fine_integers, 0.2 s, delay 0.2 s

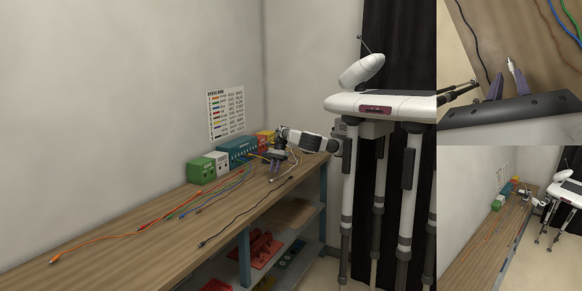R 504 261 63, -4 42 -90, 100 9 0, 26. Base. Camera -655 1452 668, 79 -56 -26, -59 -80 -7
50380,26108,6335,-18746,-20584,-4151,2621,0,0,0

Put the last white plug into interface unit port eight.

50693,28179,2309,-17506,-21583,-3860,2621,1,0,-1
